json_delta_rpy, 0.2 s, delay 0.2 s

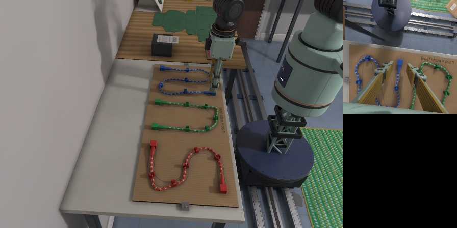R 506 175 63, 1 0 -100, 0 100 0, 50. Camera 677 1101 757, 0 -72 -70, -100 -4 4

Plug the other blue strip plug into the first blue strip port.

{"arm": {"position": {"x": -11.3, "y": 0.2, "z": 3.9}}}
